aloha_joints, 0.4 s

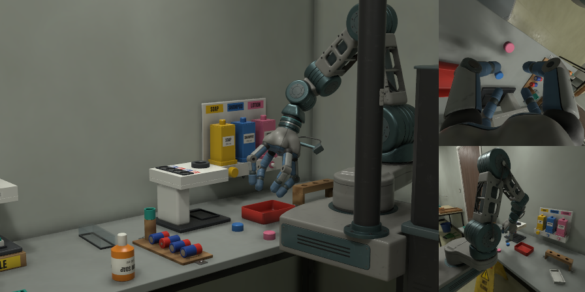R joints 79 -74 8 134 -35 33 -52, 372 -17 131, 3 48 -88, 37 81 45, 66, tips 0 -43 158, 42 0 157, 0 43 157, -43 0 158. Torso joints 566. Base. Camera -803 1274 528, 71 -68 -16, -69 -72 -1
[1.376, -1.299, 0.135, 2.339, -0.605, 0.577, -0.901, 0.41, 0.000, -0.043, 0.158, 0.042, 0.000, 0.157, 0.000, 0.043, 0.157, -0.043, 0.000, 0.158, 0.566, 0.000, 0.000, 0.000]

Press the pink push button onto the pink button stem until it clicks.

[1.320, -1.242, 0.330, 2.375, -0.649, 0.527, -0.787, 0.41, 0.000, -0.043, 0.158, 0.043, 0.000, 0.158, 0.000, 0.043, 0.158, -0.043, 0.000, 0.158, 0.566, 0.000, 0.000, 0.000]
